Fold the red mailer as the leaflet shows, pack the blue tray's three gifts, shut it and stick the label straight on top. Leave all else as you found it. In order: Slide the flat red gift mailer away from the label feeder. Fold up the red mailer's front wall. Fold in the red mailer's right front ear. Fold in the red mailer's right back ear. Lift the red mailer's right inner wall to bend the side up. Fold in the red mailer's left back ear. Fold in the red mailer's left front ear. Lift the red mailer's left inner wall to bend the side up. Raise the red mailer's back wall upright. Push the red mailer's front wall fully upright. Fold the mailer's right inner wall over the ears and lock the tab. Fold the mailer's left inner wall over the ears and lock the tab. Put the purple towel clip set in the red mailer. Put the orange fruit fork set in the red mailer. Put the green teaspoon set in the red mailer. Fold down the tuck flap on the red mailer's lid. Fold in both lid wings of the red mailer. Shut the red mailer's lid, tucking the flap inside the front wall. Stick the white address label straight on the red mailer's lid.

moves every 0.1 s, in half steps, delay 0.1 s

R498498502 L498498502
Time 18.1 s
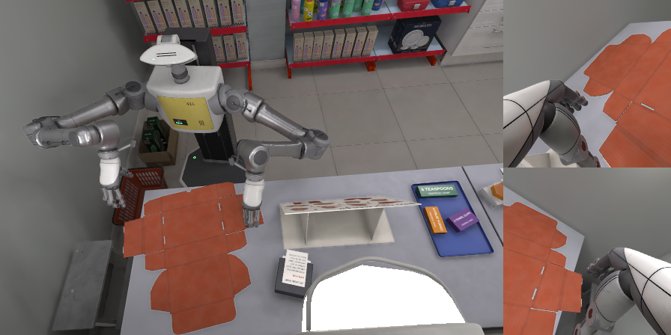C558 R368720367500600500487500401104t509490633i525612635m507613635r489613631e290690415 L483740353500600500513500599104t509510633i525388635m506387635r489387631e549735421

R498496502 L498496502
R498492502e500496498 L500492502e498494498
R500486502e500488498 L500484502e498488498
R500478504e500480498 L500476504e498480498
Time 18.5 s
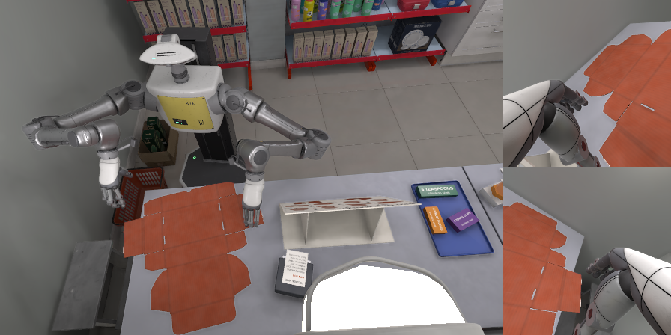C558 R368719367500600500487500401104t509490633i525612635m507613635r489613631e290690415 L483739352500600500513500599104t509510633i525388635m506387635r489387631e549735421

R500470504e500474500 L498470504e498474498
R498464502e500468500 L498464502e498466498
R498458502e500462498 L498458502e498460496
R498452502e500458498 L500450502e498456496
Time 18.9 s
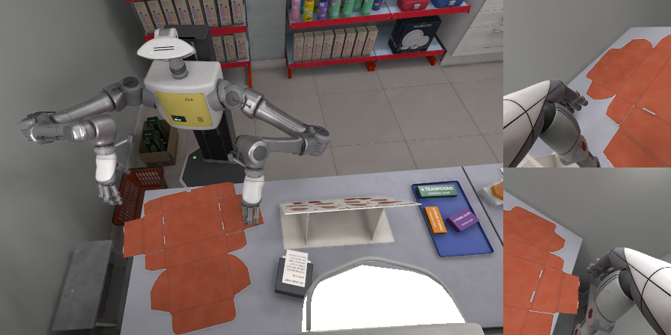C558 R368713367500600500487500401104t509490633i525612635m507613635r489613631e290684415 L483733352500600500513500599104t509510633i525388635m506387635r489387631e549729421

R498446504e502454500 L500444502e498452494
R498450504e502458500 L498448502e498456494
R498456502e502462498 L498456502e498460496
R500456502e502462498 L498456502e498460496
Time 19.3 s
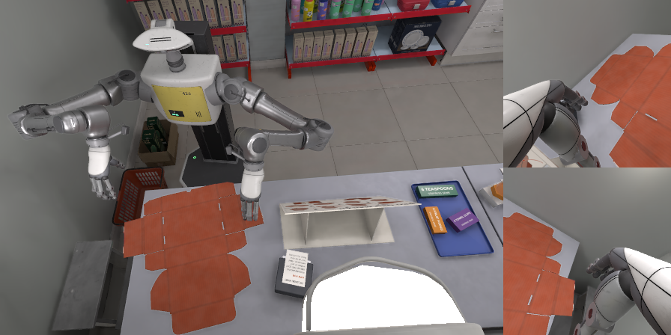C558 R368702367500600500487500401104t509490633i525612635m507613635r489613631e290674416 L483722353500600500513500599104t509510633i525388635m506387635r489387631e549719420

R500462502e500464498 L498462502e498466498
R498460502e500462498 L498458504e498464498
R498456502e500460498 L500454504e498458498
R498452504e500458500 L500452502e498456496
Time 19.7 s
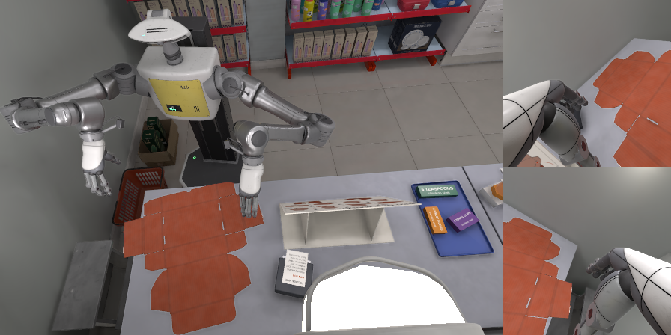C558 R368694366500600500487500401104t509490633i525612635m507613635r489613631e291666415 L482714352500600500513500599104t509510633i525388635m506387635r489387631e549711420

R498460504e500464498 L498460502e498462496
R498460502e500462498 L498458502e498462496
R500456502e500460498 L498454502e498458496
R500454502e500460498 L498454502e498458496
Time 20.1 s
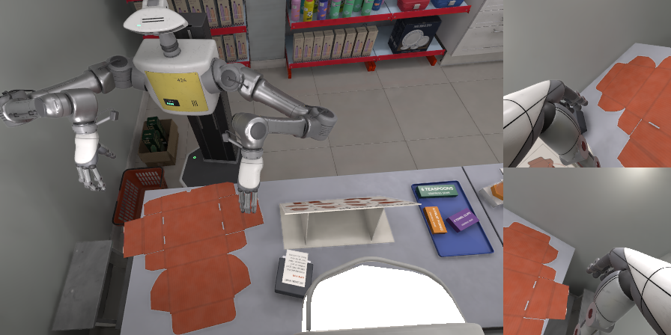C558 R368685367500600500487500401104t509490633i525612635m507613635r489613631e291657415 L483705352500600500513500599104t509510633i525388635m506387635r489387631e549702420

R498456504e500460498 L498456504e498460498
R498456504e500458500 L500454504e498458498
R498460502e500462500 L500458502e498462498
R498460502e500464498 L498460502e498464496
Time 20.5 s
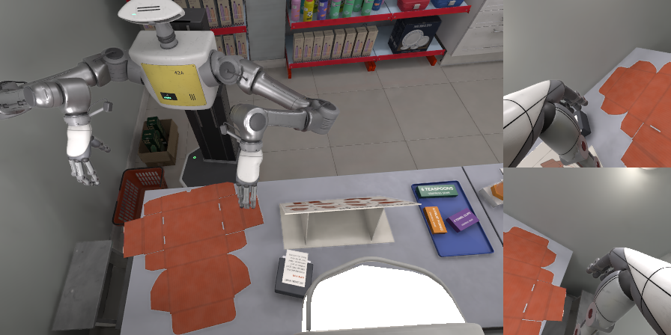C558 R368676367500600500487500401104t509490633i525612635m507613635r489613631e291648415 L483696353500600500513500599104t509510633i525388635m506387635r489387631e549692420

R498460502e500464498 L498460502e496462496
R498454504e500460498 L498454502e498458496
R498454504e500460498 L498454504e498458496
R498456504e500460498 L498456504e498460496
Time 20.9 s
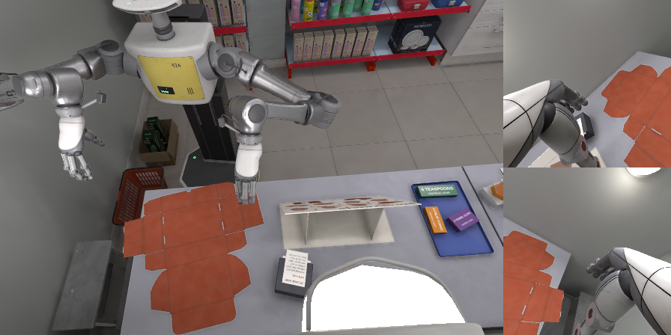C558 R368667367500600500487500401104t509490633i525612635m507613635r489613631e291639415 L483687352500600500513500599104t509510633i525388635m506387635r489387631e549684420

R498456502e500460498 L500454504e498460496
R498456502e500460498 L500454502e498460496
R500456502e500458498 L498454502e498458496
R500456504e500458498 L498454502e498458496
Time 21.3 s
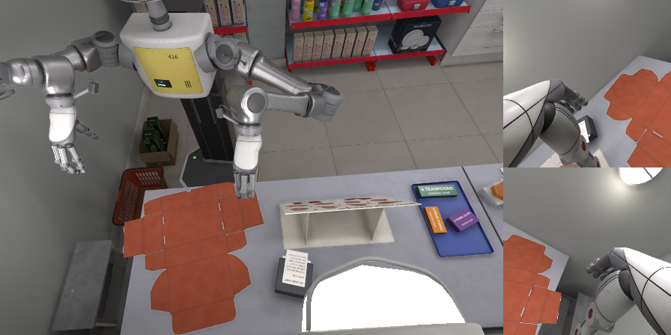C558 R368658367500600500487500401104t509490633i525612635m507613635r489613631e291630415 L483678352500600500513500599104t509510633i525388635m506387635r489387631e549675420

R498454504e500458498 L498452504e498456496
R498454504e500458498 L498454504e498456498
R498452502e500456498 L498454504e498456496
R498452502e500456500 L498452502e498456496
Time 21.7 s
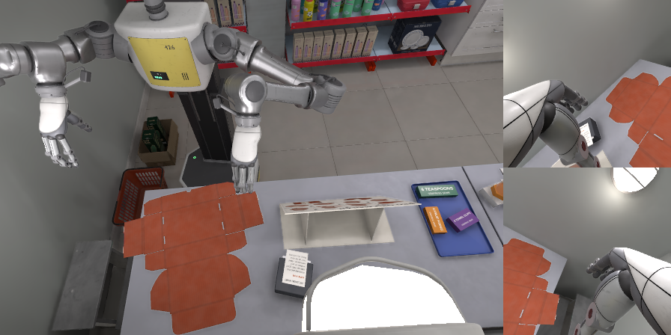C558 R368649367500600500487500401104t509490633i525612635m507613635r489613631e291621415 L483669352500600500513500599104t509510633i525388635m506387635r489387631e549665420

R498456502e500460500 L498454502e498458496
R498460504e500464498 L498458502e498462496
R498458504e500462498 L498458504e496462496
R498456504e500460498 L498456504e498460496
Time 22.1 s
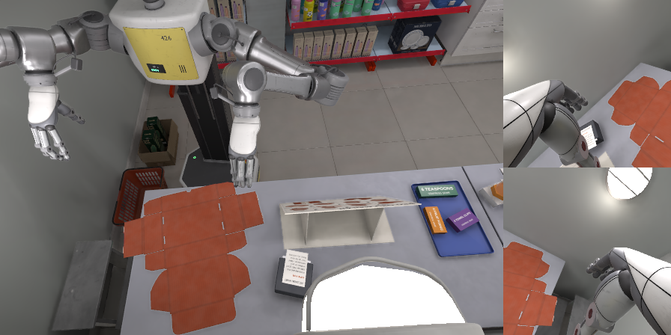C558 R368640367500600500487500401104t509490633i525612635m507613635r489613631e291612416 L483660352500600500513500599104t509510633i525388635m506387635r489387631e549656420

R498456502e500460498 L500456504e498460496
R498458504e500462498 L500456504e498462496
R498460504e500462498 L498458502e496462496
R498464504e500464498 L498464502e498464498
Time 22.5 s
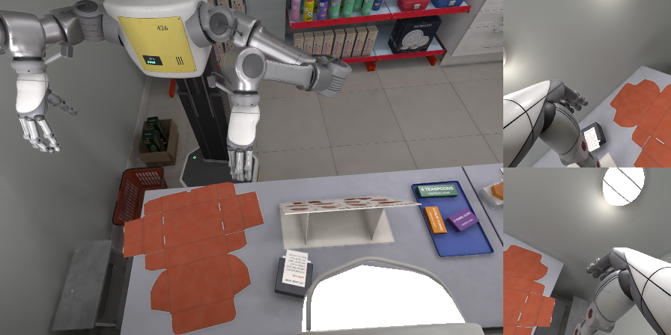C558 R368631367500600500487500401104t509490633i525612635m507613635r489613631e291603416 L483651352500600500513500599104t509510633i525388635m506387635r489387631e549648420

R498472502e500470498 L498472504e498470500
R498478502e500480498 L498478504e498478498
R498486502e500490498 L498484502
R498492502
